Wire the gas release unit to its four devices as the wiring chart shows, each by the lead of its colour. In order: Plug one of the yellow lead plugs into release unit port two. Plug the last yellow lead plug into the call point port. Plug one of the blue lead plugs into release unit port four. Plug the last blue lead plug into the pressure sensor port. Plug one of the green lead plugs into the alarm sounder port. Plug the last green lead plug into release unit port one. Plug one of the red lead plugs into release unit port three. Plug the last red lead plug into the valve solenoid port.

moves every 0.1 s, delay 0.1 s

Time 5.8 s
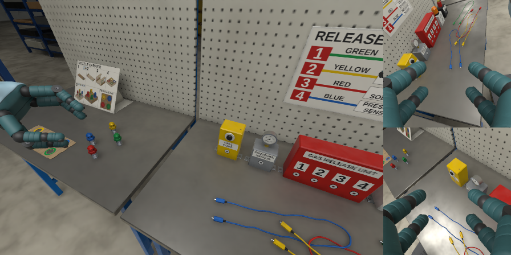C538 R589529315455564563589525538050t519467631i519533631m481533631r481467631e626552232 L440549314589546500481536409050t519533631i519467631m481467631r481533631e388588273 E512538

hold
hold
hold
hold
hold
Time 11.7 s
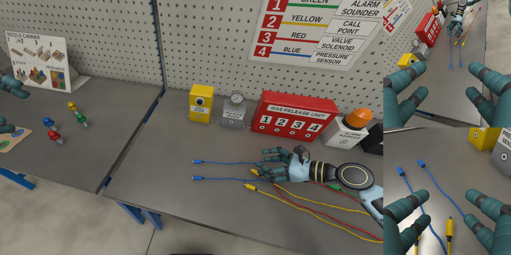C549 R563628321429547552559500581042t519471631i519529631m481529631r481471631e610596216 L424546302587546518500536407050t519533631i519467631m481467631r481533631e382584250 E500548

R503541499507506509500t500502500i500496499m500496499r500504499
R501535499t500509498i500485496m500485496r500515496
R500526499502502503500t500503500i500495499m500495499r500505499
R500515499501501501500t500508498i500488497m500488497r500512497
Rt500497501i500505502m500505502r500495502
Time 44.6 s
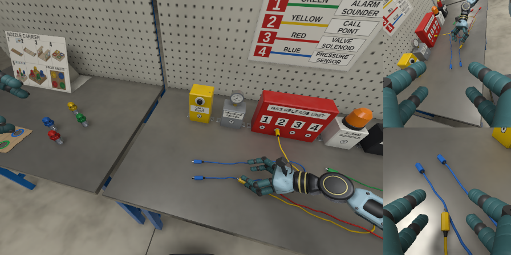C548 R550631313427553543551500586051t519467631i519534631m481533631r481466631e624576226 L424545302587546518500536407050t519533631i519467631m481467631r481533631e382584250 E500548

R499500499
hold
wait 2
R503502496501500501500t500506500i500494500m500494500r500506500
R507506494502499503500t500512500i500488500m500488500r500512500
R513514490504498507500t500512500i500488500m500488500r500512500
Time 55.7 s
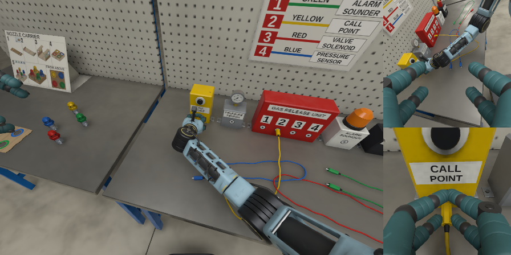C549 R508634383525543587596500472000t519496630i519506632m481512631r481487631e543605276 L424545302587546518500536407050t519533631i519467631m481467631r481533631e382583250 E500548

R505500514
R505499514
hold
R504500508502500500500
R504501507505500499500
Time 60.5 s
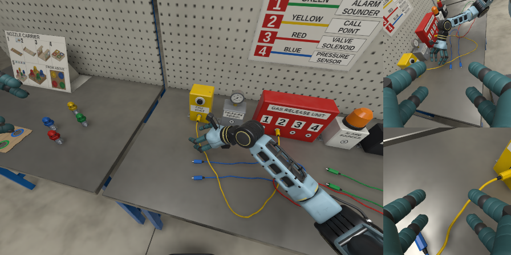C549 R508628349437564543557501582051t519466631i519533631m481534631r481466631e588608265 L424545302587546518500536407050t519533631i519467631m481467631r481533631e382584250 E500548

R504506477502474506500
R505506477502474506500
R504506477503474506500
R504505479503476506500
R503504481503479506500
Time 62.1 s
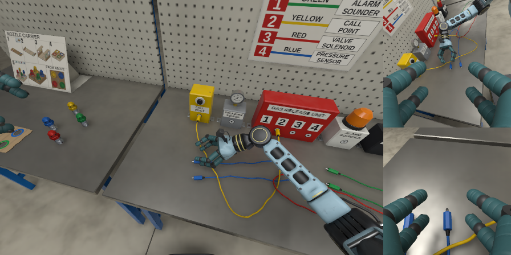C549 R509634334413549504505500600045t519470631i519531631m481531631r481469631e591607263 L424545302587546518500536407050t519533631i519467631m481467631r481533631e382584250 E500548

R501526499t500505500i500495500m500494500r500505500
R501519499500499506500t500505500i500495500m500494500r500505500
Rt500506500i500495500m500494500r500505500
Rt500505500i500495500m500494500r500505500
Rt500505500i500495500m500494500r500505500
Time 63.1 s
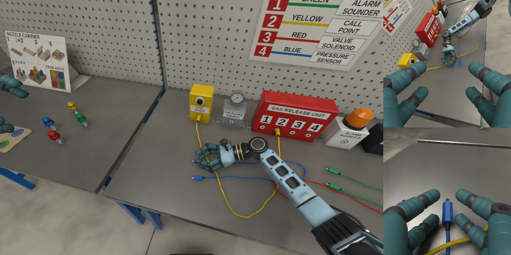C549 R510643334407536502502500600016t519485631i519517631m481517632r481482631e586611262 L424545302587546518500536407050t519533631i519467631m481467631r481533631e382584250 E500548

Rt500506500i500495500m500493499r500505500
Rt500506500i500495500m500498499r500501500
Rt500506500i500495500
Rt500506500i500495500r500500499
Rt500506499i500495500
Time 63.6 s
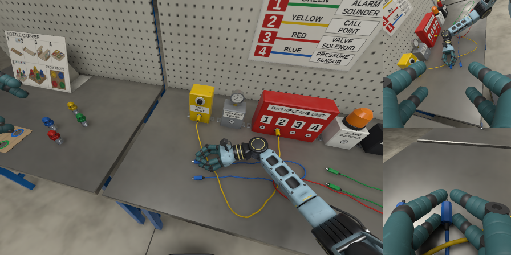C549 R510643334407536502502500600000t519494631i519510631m481514632r481485632e586611262 L424545302587546518500536407050t519533631i519467631m481467631r481533631e382584250 E500548

Rt500505500i500495500
Ri500494500
Rt500503499i500493499
Ri500491498
Rt500506497i500492496m500495498r500504499
R501499499t500513493i500481490m500484493r500515494
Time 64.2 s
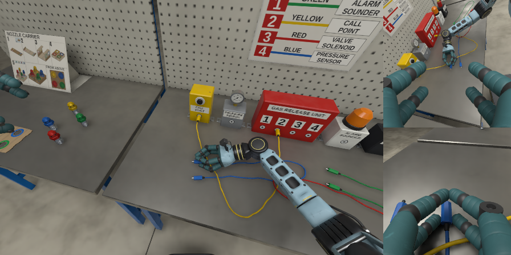C549 R510643334407536502502500600000t519496633i519508633m481514631r481484631e586611262 L424545302587546518500536407050t519533631i519467631m481467631r481533631e382584250 E500548

R501492499500503500500t500521488i500471482m500473486r500526487
R503484499500505500500t500525483i500464474m500467479r500533480
R509474499500510498500t500525484r500532481
R517467499499515496500
R528468499497519494500
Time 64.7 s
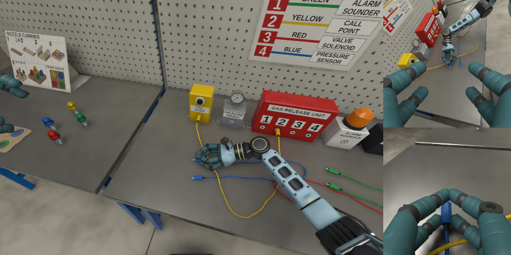C549 R511638335408538508509500600000t519498631i519508632m481511630r481486630e591610258 L424545302587546518500536407050t519533631i519467631m481467631r481533631e382584250 E500548

R538474499495521492500
R546481500495521491500
R549487500494521491500e538476479
R551490501494521490500
R552491501494522490500
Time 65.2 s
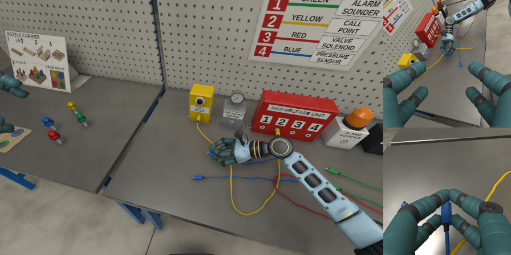C549 R525630335417548528534503594000t519498631i519508632m481511630r481486630e602605250 L424545302587546518500536407050t519533631i519467631m481467631r481533631e382584250 E500548

R553492501494522490500
R554492501494523490500
R555493501495523491500
R555494501496524492500
R556496501498524493500
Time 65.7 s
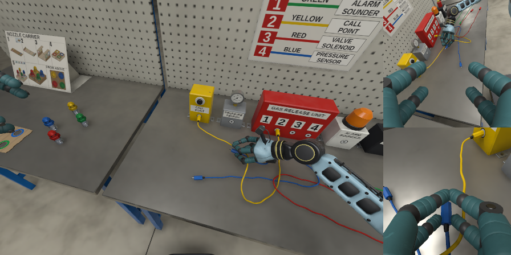C549 R548628337439563548564504577000t519498631i519508632m481511630r481486630e617591241 L424545302587546518500536407050t519533631i519467631m481467631r481533631e382584250 E500548

R556497501499524494500
R557498500501525495500
R556498500503525496500
R556500500504525497500
R555501499506525499500
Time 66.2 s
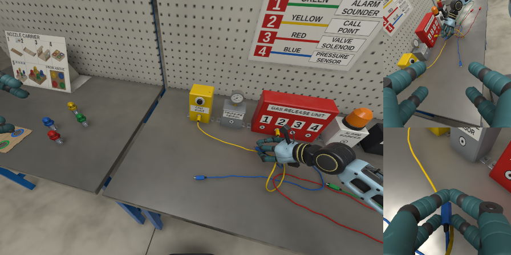C549 R569627338460566563584500554000t519498631i519508632m481511630r481486630e621583233 L424545302587546518500536407050t519533631i519467631m481467631r481533631e382584250 E500548

R555503499507525500500
R555504498508525500500
R555505498509525500500
R554506498510525501500
R553507498511524501500
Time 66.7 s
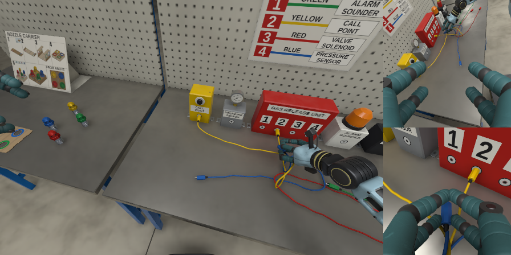C548 R592627338485558580598496521000t519498631i519508632m481511630r481486630e614592219 L424545302587546518500536407050t519533631i519467631m481467631r481533631e382584250 E500548

R552507498511524502500
R551507498511524502500
R550508499511524502500
R545510501511521501500
R538513503510518501500
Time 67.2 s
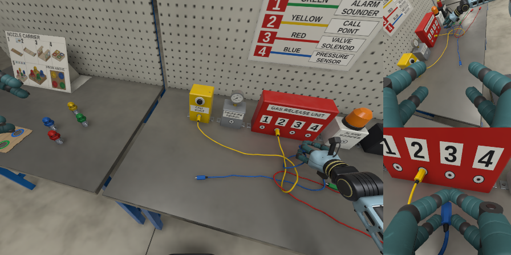C548 R613629339511546588599498489000t519498631i519508632m481511630r481486630e601605214 L424545302587546518500536407050t519533631i519467631m481467631r481533631e382584250 E500548

R527515506509513500500
R517515508508508500500
R509512506
hold
hold
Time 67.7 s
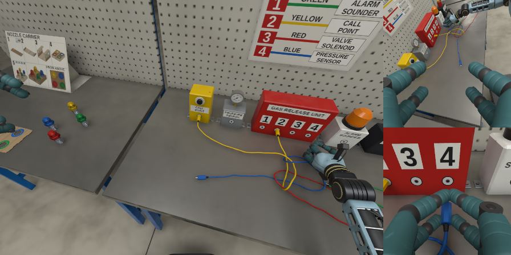C549 R622634341523537590597501475000t519498631i519508632m481511630r481486630e594611217 L424545302587546518500536407050t519533631i519467631m481467631r481533631e382584250 E500548

hold
hold
hold
hold
hold
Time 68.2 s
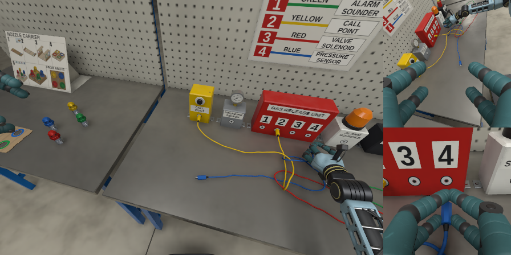C549 R623635341523536590597501475000t519498631i519508632m481511630r481486630e593611217 L424545302587546518500536407050t519533631i519467631m481467631r481533631e382584250 E500548

R499500499
hold
hold
hold
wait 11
R502499504499500500500
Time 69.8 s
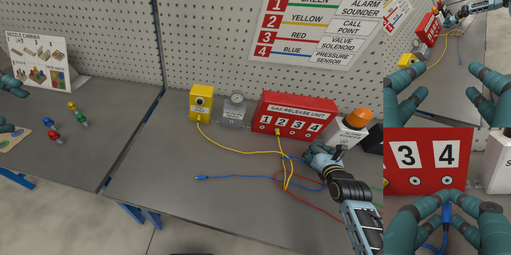C549 R622635341523536590597501475000t519498631i519508632m481511630r481486630e593611217 L424545302587546518500536407050t519533631i519467631m481467631r481533631e382584250 E500548

R505498515495499500500
R508497526493499501500
R510497532493498501500
R510498531494499501500
R508498524
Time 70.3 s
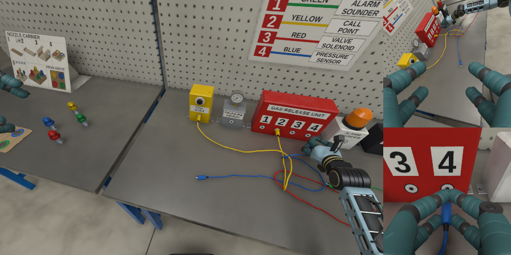C549 R624634349522542588597500476000t519498631i519508632m481511630r481486630e597611224 L424545302587546518500536407050t519533631i519467631m481467631r481533631e382584250 E500548

R506498518
R504499514
R504499513
R504500513
R503500510502500500500
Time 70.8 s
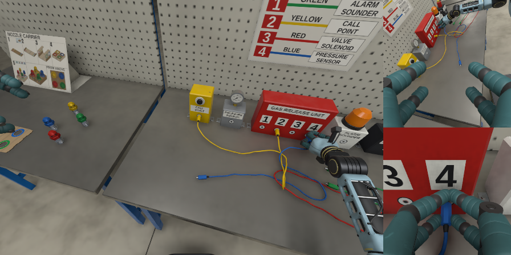C548 R627634356521545587597500476000t519498631i519508632m481511630r481486630e600610234 L424545302587546518500536407050t519533631i519467631m481467631r481533631e382584251 E500548

R503500508504500499500
R503501508506500498500i500465475
R503500509507500498500
R503500509506500498500
hold
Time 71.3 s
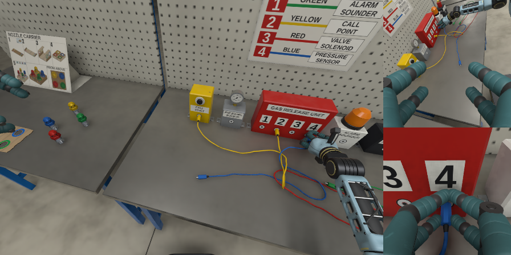C548 R627635357522540589597500476000t519498631i519507632m481511630r481486630e598611234 L424545302587546518500537407050t519533631i519467631m481467631r481533631e382584252 E500548

hold
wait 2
R503499509502499499500
R502499508504499499500
R502499508506499499500
R502500508506500499500m500469481
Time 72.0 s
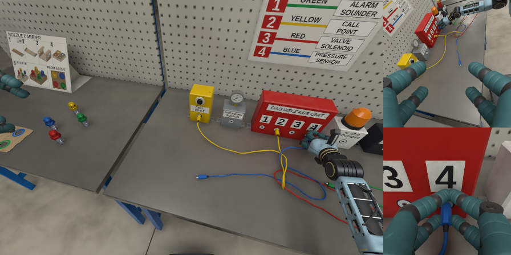C548 R627634357522537590597500476000t519498631i519507632m481511630r481486630e598611234 L424545302587546518500537407050t519533631i519467631m481467631r481533631e382584252 E500548

R502500508506500498500
hold
R503500509
hold
hold
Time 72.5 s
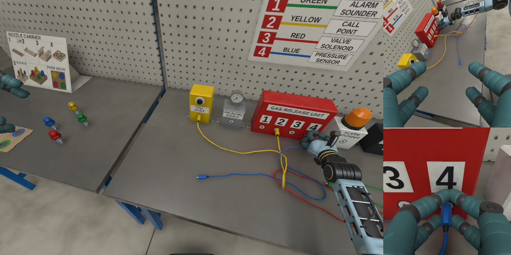C548 R627634357522533592597499477000t519498631i519507632m481510630r481486630e597612234 L424545302587546518500537407050t519533631i519467631m481467631r481533631e382584252 E500548

hold
R500501499
R499500497
R499500497
hold
hold
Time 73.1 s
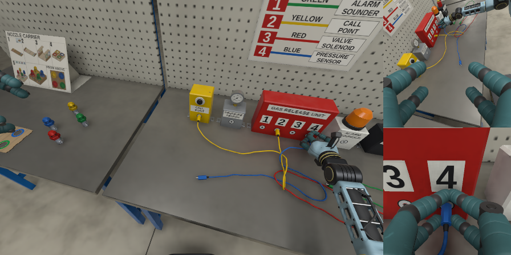C549 R626634355522532592597499477000t519498631i519507632m481511630r481486630e596612231 L424545302587546518500536407050t519533631i519467631m481467631r481533631e381584250 E500548

Rm500469480
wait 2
Rt500519487i500469479m500473483r500528484
R500499499t500500496i500490492m500491494r500511494
Rt500479500i500516499m500514500r500489500
R500497498t500474501i500526500m500522501r500480501
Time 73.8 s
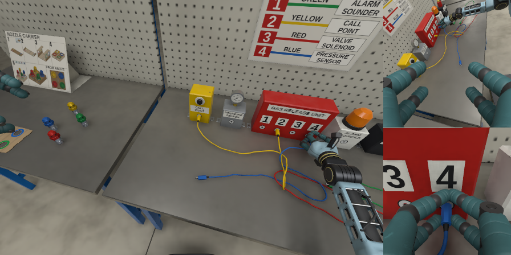C549 R626634355523531592597499476000t519496630i519507631m481512630r481486630e595612230 L424545302587546518500536407050t519533631i519467631m481467631r481533631e382584250 E500548

R500492495498499501500i500526501m500525501r500478501
R499487492496496501500t500484500m500516501r500485501
R495480488492492502500m500506500r500494500
R489474484489488502500r500499500
R478474482487484501500
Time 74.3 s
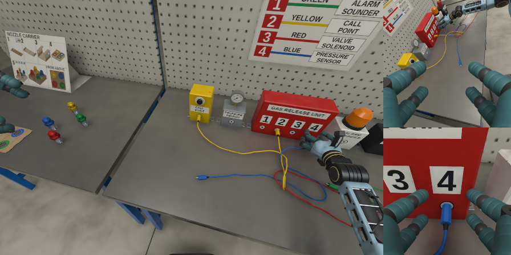C549 R626630353518536592598499481049t519468631i519533631m481534631r481466631e603606226 L424545302587546518500536407050t519533631i519467631m481467631r481533631e382584250 E500548

R467479482487481500500t500499500
R455487483487479499500
R448494484488477498500e531458497
R445498485488476497500
R444499485488476497500
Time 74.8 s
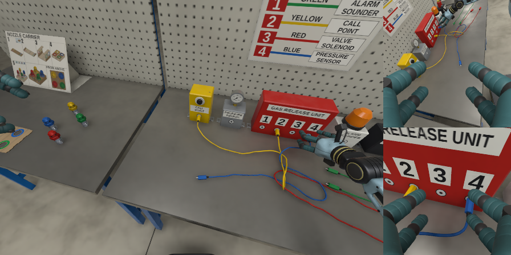C548 R611624346496551586600497506051t519466631i519533631m481534631r481466631e616590223 L424545302587546518500536407050t519533631i519467631m481467631r481533631e382584250 E500548

R443500485489476497500
R443501484490475498500
R443501484491475499500e516469518
R443501484492474499500
R443502483494474500500
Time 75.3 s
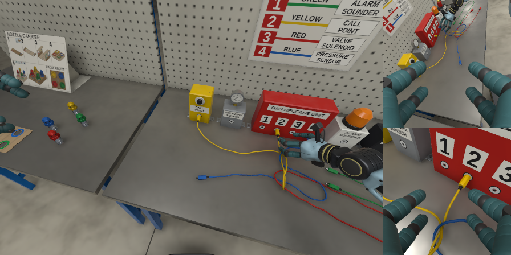C549 R588625341472563573592496538051t519466631i519533631m481534631r481466631e623579228 L424545302587546518500536407050t519533631i519467631m481467631r481533631e382584250 E500548

R444502483495474500500
R444502483496474501500
R445503483497474502500
R446503483498474503500
R446503483500473503500
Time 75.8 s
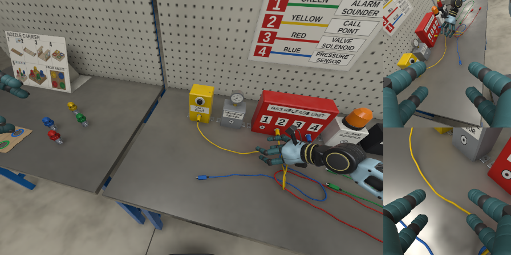C549 R568626335452567557576499565051t519466631i519533631m481534631r481466631e625575235 L424545302587546518500536407050t519533631i519467631m481467631r481533631e382584250 E500548

R445503483501473504500
R445503484501473504500
R445503484501473505500
R445503484502474505500
R446504483502474506500
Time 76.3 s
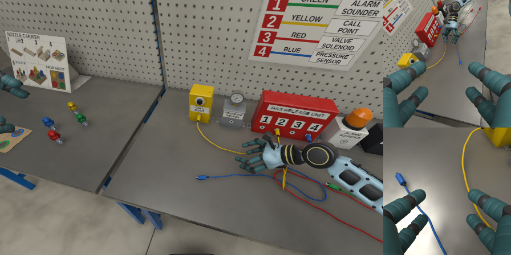C549 R544628328431564534546502589051t519466631i519533631m481534631r481466631e618589242 L424545302587546518500536407050t519533631i519467631m481467631r481533631e382584250 E500548

R447504484503474506500
R448504484503474507500
R449504484503475506500
R454504485502477506500
R460503487502480505500
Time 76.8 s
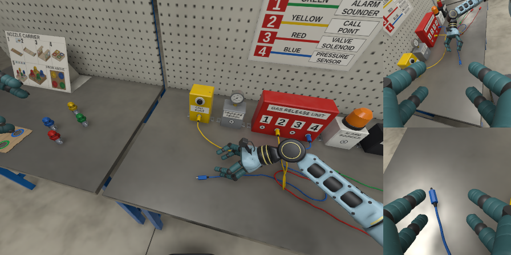C549 R523630321418557510513501599051t519466631i519533631m481534631r481466631e607600251 L424545302587546518500536407050t519533631i519467631m481467631r481533631e382584250 E500548

R469502490502485504500
R478501492502489503500
R487501495
hold
R498500498500499501500
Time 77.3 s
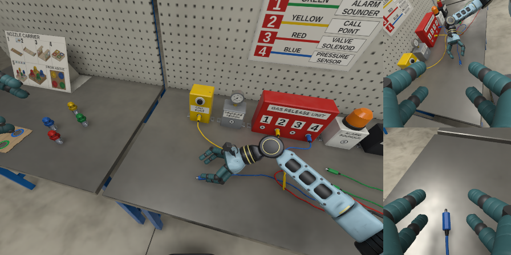C549 R513631318415553497496500600051t519466631i519533631m481534631r481466631e602604255 L424545302587546518500536407050t519533631i519467631m481467631r481533631e382584250 E500548

hold
hold
hold
R502510499500499506500t500505500i500495500m500495500r500505500
R504521499499498511500
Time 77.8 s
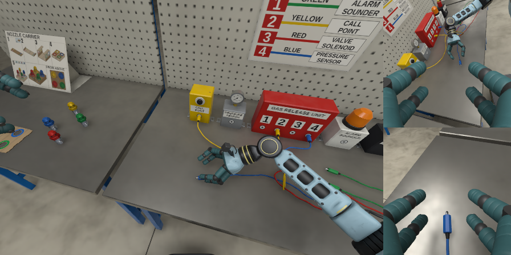C549 R512631317415553496495500600051t519466631i519533631m481534631r481466631e601604256 L424545302587546518500536407050t519533631i519467631m481467631r481533631e382584250 E500548

R505531499499498515500t500505500i500495500m500495500r500505500
R504533500499498515500t500505500i500495500m500495500r500505500
R503528500499499511500t500505500i500495500m500495500r500505500
R502520499t500505500i500495500m500495500r500505500
R501512499t500506500i500495500m500495500r500505500
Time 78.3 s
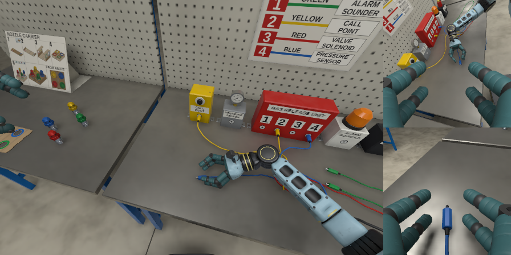C549 R513641318407537493492500600035t519475631i519526631m481527631r481473631e595609253 L424545302587546518500536407050t519533631i519467631m481467631r481533631e382584250 E500548

Rt500505500i500495500m500495500r500505500
Rt500506500i500495500m500495500r500505500
Rt500506500i500495500m500495500r500505500
Rt500506500i500495500m500495500r500505500
Rt500506500i500495500m500495500r500505500
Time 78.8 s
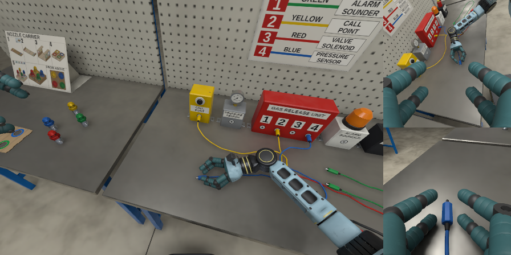C549 R513643318407536493492500600020t519483631i519519631m481520631r481480631e595610253 L424545302587546518500536407050t519533631i519467631m481467631r481533631e382584250 E500548

Rt500506500i500495500m500495500r500505500
Rt500506500i500495500m500495500r500505500
Rt500506500i500495500m500495500r500505500
Rt500506500i500495500m500495500r500505500
Rt500505500i500495500m500499500r500501500
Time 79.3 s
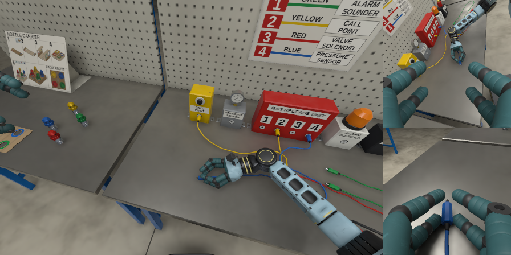C549 R513643318407536493492500600006t519491631i519513631m481515631r481485631e595610253 L424545302587546518500536407050t519533631i519467631m481467631r481533631e382584250 E500548

Ri500495500m500500499
Ri500495500m500500499
Ri500495500
Rt500506497i500492496m500490497r500510496
Rt500514492i500481489m500479491r500522490
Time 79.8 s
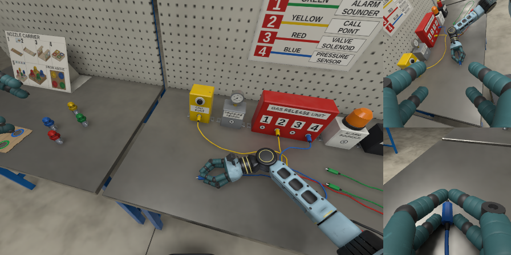C549 R513643318407536493492500600000t519495632i519508632m481514631r481486631e595610253 L424545302587546518500536407050t519533631i519467631m481467631r481533631e382584250 E500548

Rt500521487i500471480m500469483r500532482
Rt500522486i500469478m500467480r500534479
R501498499
R501491499500502500500
R501483499500505499500
R503473502500511497500
